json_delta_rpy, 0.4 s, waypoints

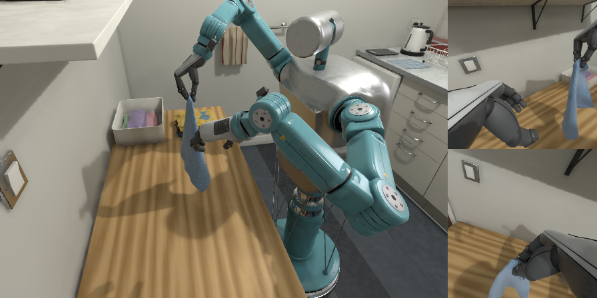R 511 -35 402, -5 37 -93, 94 -29 -17, 0, tips 15 39 125, 22 50 126, 4 46 125. L 486 209 370, -7 -52 -85, -97 22 -5, 47, tips 15 -16 124, 21 -78 125, 4 -78 125. Base. Camera 613 806 772, -21 -80 -56, -97 25 0

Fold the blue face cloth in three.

{"right": {"position": {"x": 0.0, "y": -0.1, "z": 0.1}, "thumb": {"thumb_x": 5.4, "thumb_y": 43.6, "thumb_z": -25.5}, "index": {"index_x": -3.9, "index_y": -28.3, "index_z": -16.3}, "middle": {"middle_x": 1.8, "middle_y": -13.1, "middle_z": -9.0}}, "left": {"position": {"x": 12.7, "y": 13.6, "z": -48.4}, "rotation": {"roll": -9.7, "pitch": 3.3, "yaw": 9.0}, "thumb": {"thumb_x": 0.3, "thumb_y": 0.3, "thumb_z": 0.6}, "index": {"index_x": 0.0, "index_y": 0.2, "index_z": 0.0}, "middle": {"middle_x": 0.0, "middle_y": 0.2, "middle_z": 0.0}}, "base": {"forward": 0.0, "left": -0.2, "turn_left": 0.0}}
